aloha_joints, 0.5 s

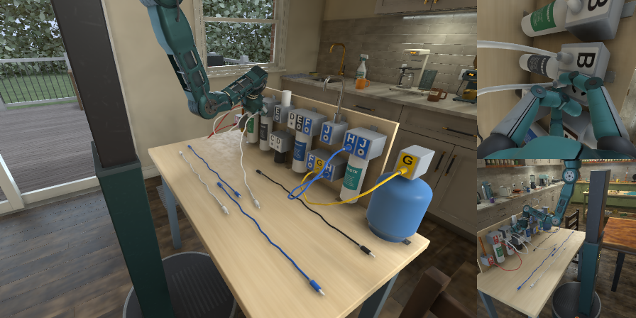R joints -8 13 100 30 -104 19, 542 163 246, 66 37 -65, 75 -34 57, 22, tips 0 29 107, 12 7 150, -13 7 151. Torso joints 839. Base. Camera -134 -735 579, 46 75 -46, 85 -52 0
[-0.148, 0.224, 1.743, 0.530, -1.812, 0.334, 0.15, 0.000, 0.029, 0.107, 0.012, 0.007, 0.150, -0.013, 0.007, 0.151, 0.839, 0.000, 0.000, 0.000]

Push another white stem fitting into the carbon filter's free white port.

[-0.146, 0.222, 1.745, 0.531, -1.813, 0.333, 0.25, 0.000, 0.029, 0.107, 0.023, 0.014, 0.149, -0.024, 0.014, 0.150, 0.839, 0.000, 0.000, 0.000]
